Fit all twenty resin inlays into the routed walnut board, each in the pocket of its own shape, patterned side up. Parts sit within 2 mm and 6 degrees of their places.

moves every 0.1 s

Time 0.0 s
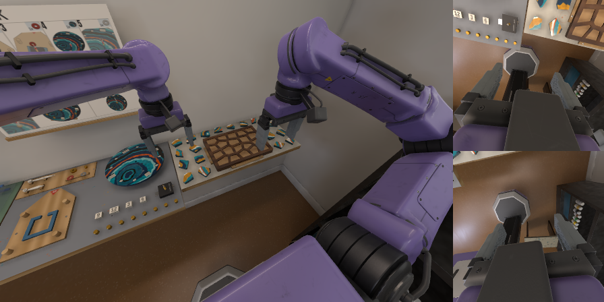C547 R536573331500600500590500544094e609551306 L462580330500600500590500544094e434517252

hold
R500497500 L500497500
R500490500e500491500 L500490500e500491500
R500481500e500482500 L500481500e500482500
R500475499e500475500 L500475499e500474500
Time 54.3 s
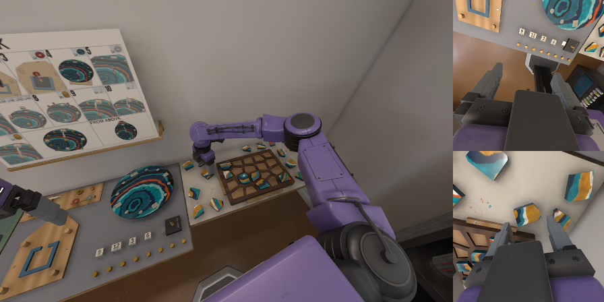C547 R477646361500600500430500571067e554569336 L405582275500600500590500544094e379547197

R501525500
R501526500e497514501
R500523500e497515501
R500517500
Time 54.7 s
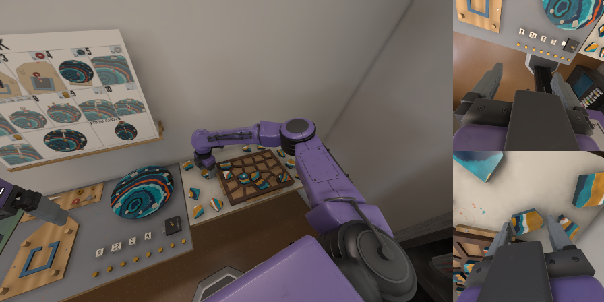C547 R477655361500600500430500571067e553573336 L405582274500600500590500544094e379547197

R500509500
R500504500500500500481
hold
hold
hold
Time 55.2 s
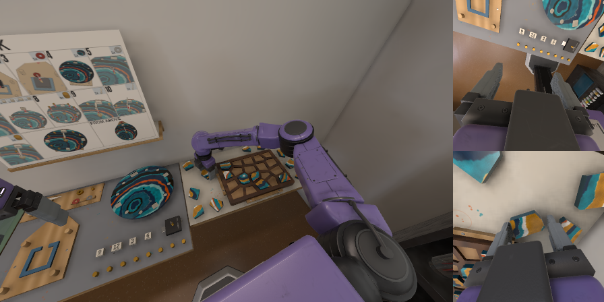C547 R477656361500600500430500571067e553575336 L405583275500600500590500544094e379547197

hold
hold
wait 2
R500499499
R500493499
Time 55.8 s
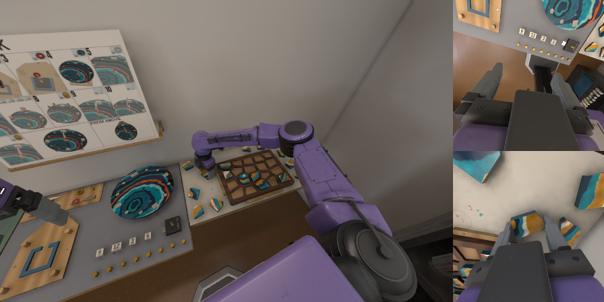C547 R477656361500600500430500571057e553575336 L405583274500600500590500544094e379547197

R501485500
R502475500
R505470500500498500500
R517473500500493500500
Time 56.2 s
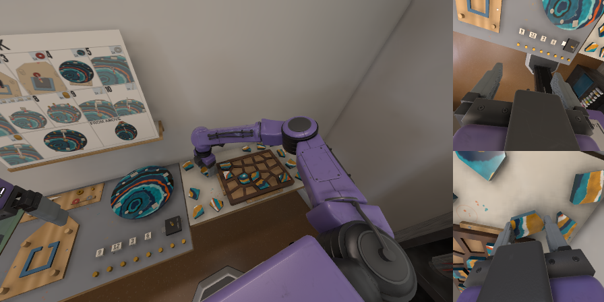C547 R477651361500600500430500571057e554571336 L405583274500600500590500544094e379547197

R533480501500487500500e534494498
R556490502500479499500e554500494
R575496503500473499500e568505488
R588499503499468499500e576507480
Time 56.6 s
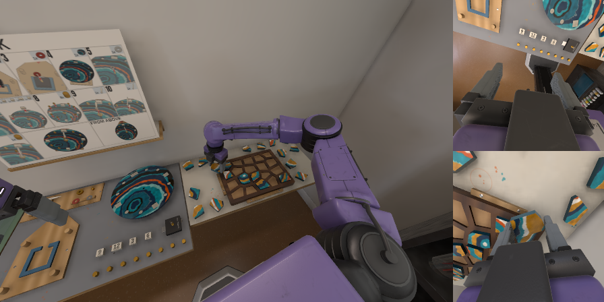C547 R493644362500600501416500554057e571569334 L405582274500600500590500544094e379547197

R593500503499466500500e578507471
R594500503499465500500e576510463
R594501503500464499500e570511457
R594500503500464499500
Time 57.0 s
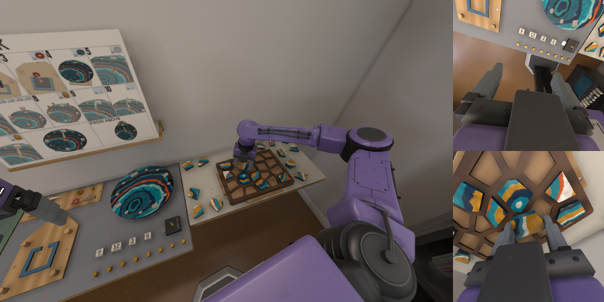C547 R525644363499600500401499516057e597573323 L405582275500600500590500544094e379547197

R593502503500465499500
R586504502499468499500
R575507502499472499500
R553508501500480499500
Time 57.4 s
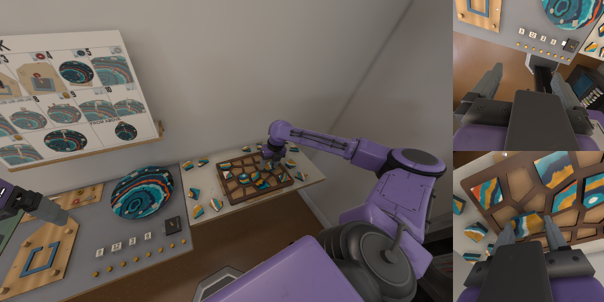C547 R554645364499600500403499477057e613576307 L405583275500600500590500544094e378547197

R533507501500487499500
R515504500
R506502500
hold
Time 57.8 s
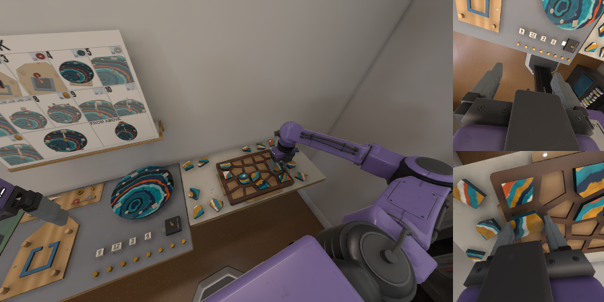C547 R563647364500600500406500466057e617577302 L405583274500600500590500544094e379547197

hold
R500500500
hold
R500504500
R500507501
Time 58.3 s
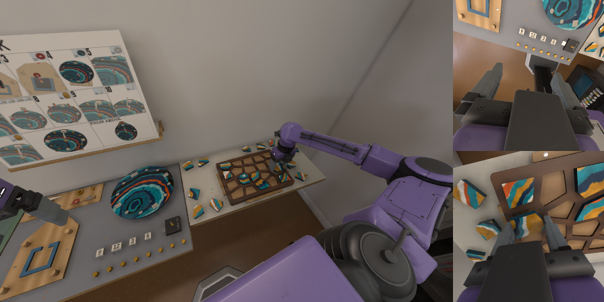C547 R563648365500600500406500467057e617577302 L405583275500600500590500544094e379547197

R500510501
R500509501
R500508500501500501500
R500506500
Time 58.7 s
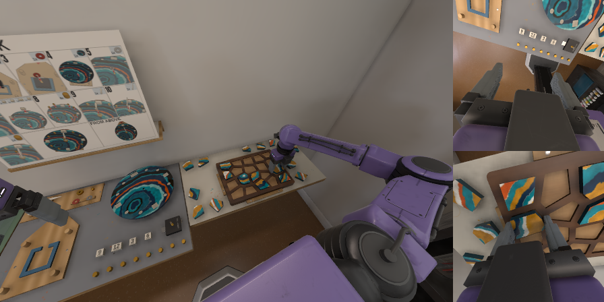C547 R563651365500600500406500467057e616577303 L405583274500600500590500544094e379547197

R500505499
R500505499
hold
hold
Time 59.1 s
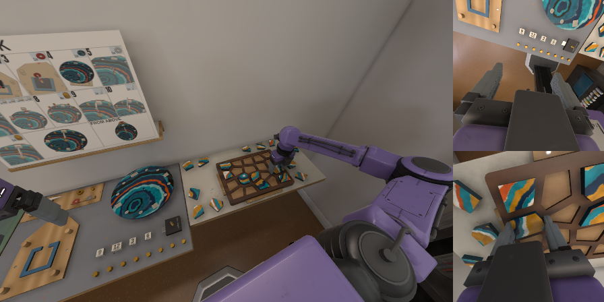C547 R563652365500600501406500467057e616577303 L405583275500600500590500544094e379547197

hold
hold
R500502501500500500510
R500501501500500500504
R500500500
